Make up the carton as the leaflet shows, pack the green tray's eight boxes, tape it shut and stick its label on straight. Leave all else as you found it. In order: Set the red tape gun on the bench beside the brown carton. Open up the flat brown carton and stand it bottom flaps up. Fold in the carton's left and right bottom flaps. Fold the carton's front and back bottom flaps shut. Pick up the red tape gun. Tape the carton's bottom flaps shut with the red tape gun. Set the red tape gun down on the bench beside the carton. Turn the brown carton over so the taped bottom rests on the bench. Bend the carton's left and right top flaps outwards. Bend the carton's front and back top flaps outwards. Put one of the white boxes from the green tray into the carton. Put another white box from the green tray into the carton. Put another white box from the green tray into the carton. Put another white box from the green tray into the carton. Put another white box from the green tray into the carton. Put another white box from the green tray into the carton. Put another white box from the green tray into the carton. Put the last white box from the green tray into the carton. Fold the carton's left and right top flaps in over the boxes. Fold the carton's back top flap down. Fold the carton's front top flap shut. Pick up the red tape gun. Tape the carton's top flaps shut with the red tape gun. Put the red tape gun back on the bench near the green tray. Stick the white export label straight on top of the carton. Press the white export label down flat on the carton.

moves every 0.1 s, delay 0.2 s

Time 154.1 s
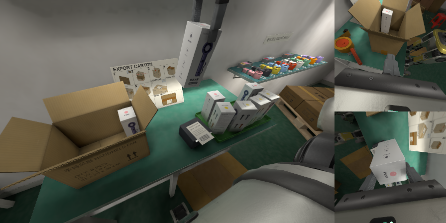C544 R520514343503599512463490592073e581487308 L369561277572558538547500412000e372534198 E474544

R452499478500499499500e463485502
R453501478e461486500
R453503479499499499500e459488499
R453506480499499498500
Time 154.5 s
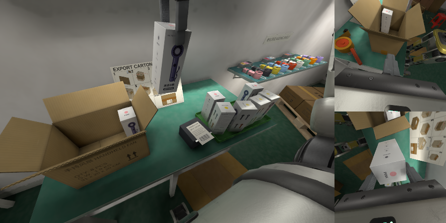C544 R499514333504599512462491592073e566479309 L369561277572558538547500412000e372534198 E474544

R454511480500499497500
R456515480500499497500
R459521481499499496500
R463528483499499495500e458505496
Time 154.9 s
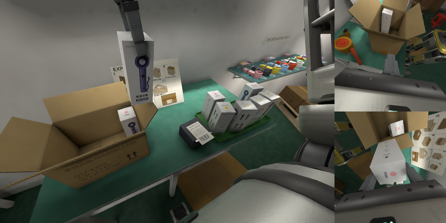C544 R478518324508599511460493592073e546476309 L369561277572558538547500412000e372534198 E474544

R472532486499499495500e465507497
R481531489499499495500
R490523493499499496500
R494512497
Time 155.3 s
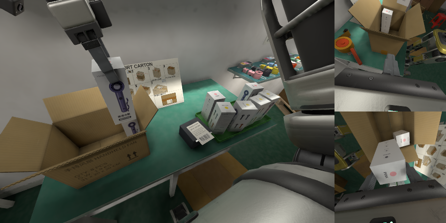C544 R463531317516598509459498591073e528478308 L369561277572558538547500412000e372534198 E474544

R498504499
hold
R500499500
hold
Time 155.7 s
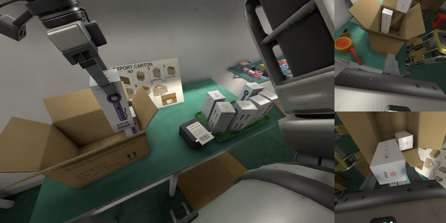C544 R461536316518598509458500591073e523481308 L369561277572558538547500412000e372534198 E474544

R500499499500500499500
hold
R500499500
R500502501
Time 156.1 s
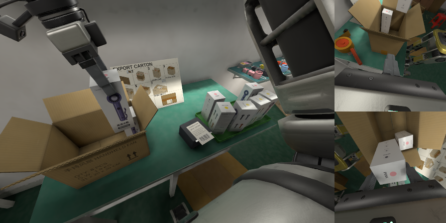C544 R461536316519598509458500591073e523481308 L369561277572558538547500412000e372534198 E474544

R501517504500499500500
R502533507500497500500
R502541506
R501541502e498512509
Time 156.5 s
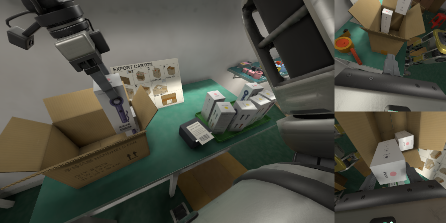C544 R461542317519598509457500590073e522482310 L369561277572558538547500412000e372534198 E474544

R500538500e495512507
R499535502e495513507
R499529505e495513506
R499523507e496511505
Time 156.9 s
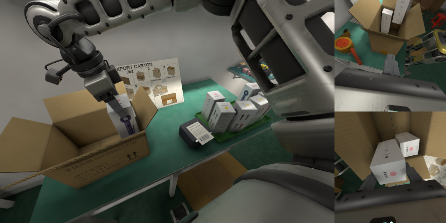C544 R461560318519598509456500590073e521488314 L369561277572558538547500412000e372534198 E474544

R499520508e497511505
R501519507e498510505
R506519499e502506504
R511520492e505503504
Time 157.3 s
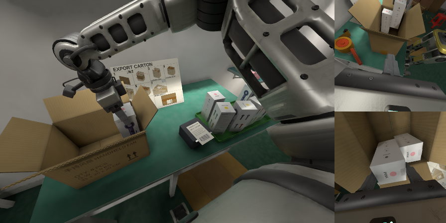C544 R461571322519598509456500590073e519494317 L369561277572558538547500412000e372534198 E474544

R509524493e501507504
R503529497e495513504
R499527499500500500500e493513503
R499521500e494510502
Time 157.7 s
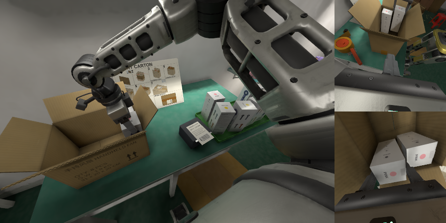C544 R464582320519598509456500590073e520497319 L369561277572558538547500412000e372534198 E474544

R501512499
R500506500500500500507
hold
hold
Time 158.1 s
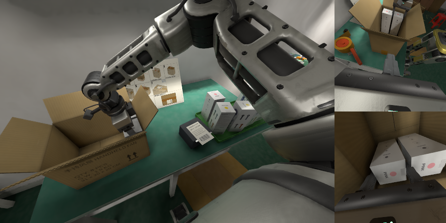C544 R464590319519598509456500590073e517502320 L369561277572558538547500412000e372534198 E474544

hold
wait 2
R501476500
R502453500500500500510
R508448503498500502500
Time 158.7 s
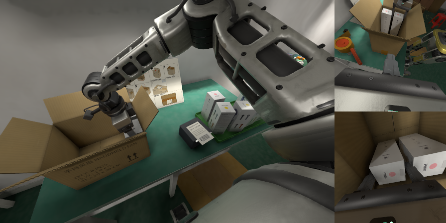C544 R464590320519598509456500590080e517502320 L369561277572558538547500412000e372534198 E474544

R515454508495499503500
R521458514494499504500
R525462517494500505500e542488502
R530469520494500505500
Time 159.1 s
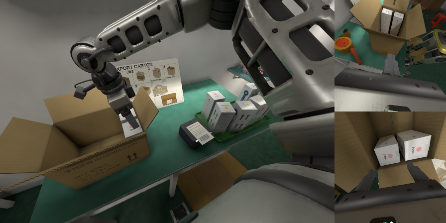C544 R468569321516599506455501589090e528493319 L369561277572558538547500412000e372534198 E474544

R534476523494500505500
R537483526494500505500
R539489527495500505500
R540494527496500505500e541509498
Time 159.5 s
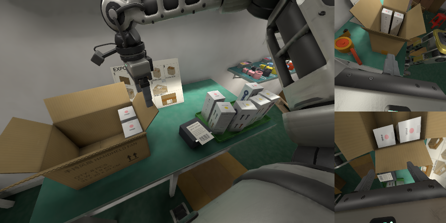C544 R481555330507600497455506589090e547490320 L369561277572558538547500412000e372534198 E474544

R541497527497501504500
R542499527497501503500
R542502526498501503500
R542504526498502504500
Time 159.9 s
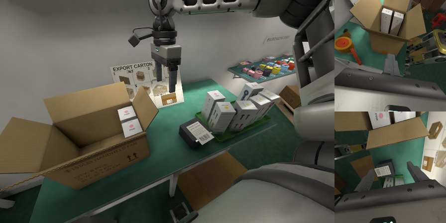C544 R499551342499600491454508589090e566495320 L369561277572558538547500412000e372534198 E474544

R543505525498502504500e527512493
R543507524499502503500
R542509524500502503500
R542511523500503503500
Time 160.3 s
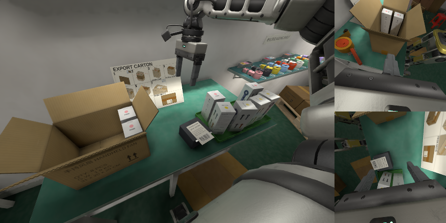C544 R518553353493599487456508589090e580501317 L369561277572558538547500412000e372534198 E474544

R542513522500503502500
R542515521501503502500
R542518520501504503500
R541522518501504503500e514512492
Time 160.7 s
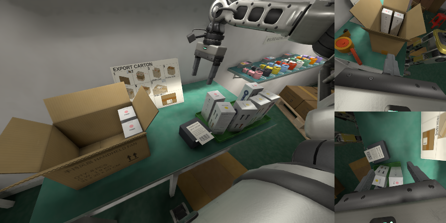C544 R537558363487598487459507591090e589508314 L369561277572558538547500412000e372534198 E474544

R540525516502504502500e512511493
R535526513503505502500e512513493
R528526509503505502500e511512493
R518518505502503501500e507508495
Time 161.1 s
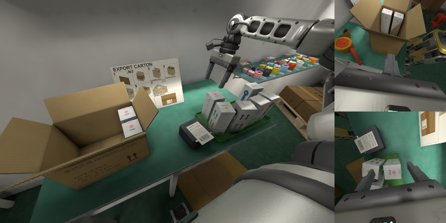C544 R555567371482598490464503593090e595514311 L369561277572558538547500412000e372534198 E474544

R510509503501502500500e503507499
R504504502
hold
hold
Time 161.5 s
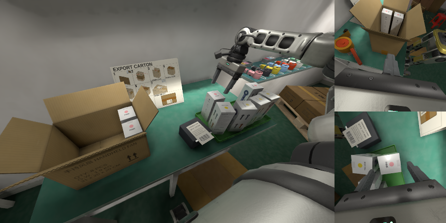C544 R564575374480598493469500595090e598518309 L369561277572558538547500412000e372534198 E474544

hold
R500515498500503500500
R501531497500506500500
R501534498
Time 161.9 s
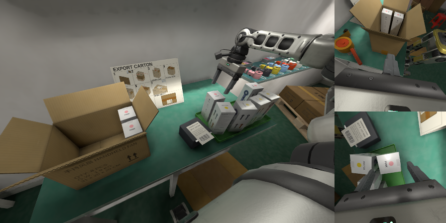C544 R565576374480598494470500595090e598519309 L369561277572558538547500412000e372534198 E474544

R500528500
R499519500
R500509500
R500503500
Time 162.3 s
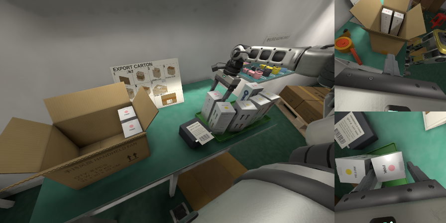C544 R565590373480598495475500597090e599522309 L369561277572558538547500412000e372534198 E474544

hold
R500500500
R500500500500501500497
hold
hold
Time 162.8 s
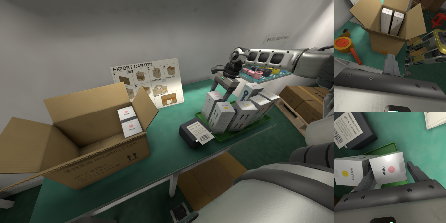C544 R565591373480598495475500597090e599523309 L369561277572558538547500412000e372534198 E474544

R500500500500500500497
hold
R500500500500500500497
hold
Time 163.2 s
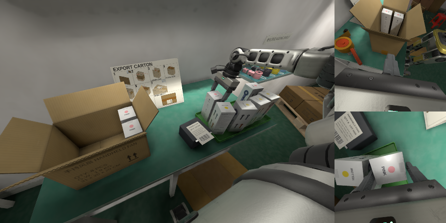C544 R565591373480598495475500597084e599523309 L369561277572558538547500412000e372534198 E474544

R500500500500500500497
hold
R500500500500500500497
hold
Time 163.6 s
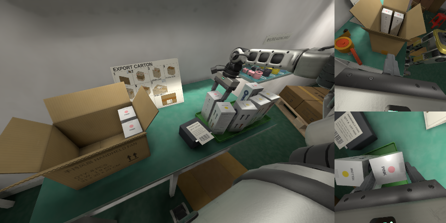C544 R565591373480598495475500597078e599523309 L369561277572558538547500412000e372534198 E474544

R500500500500500500497
hold
hold
hold
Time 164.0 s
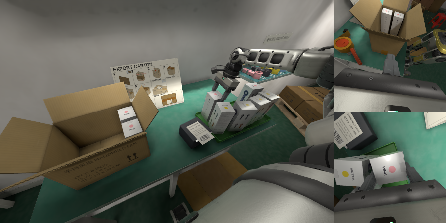C544 R565591373480598495475500597073e599523309 L369561277572558538547500412000e372534198 E474544

hold
R500477500
R500454500
R500443500
R500444500
R500445500
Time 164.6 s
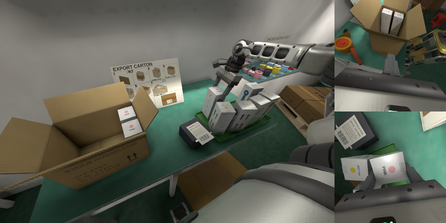C544 R565582373480598495476500597073e600521308 L369561277572558538547500412000e372534198 E474544

R500446500e495483500
R499446500e492479501
R497447499501499500500
R486453495501498501500
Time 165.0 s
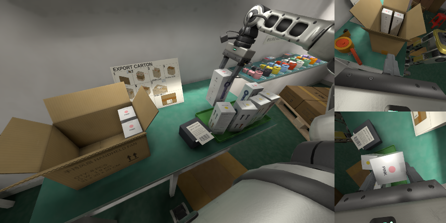C544 R565558373480598495476500597073e598515308 L369561277572558538547500412000e372534198 E474544

R473460492501497501500
R463467488501497501500
R458473486501497500500
R456478485501497500500
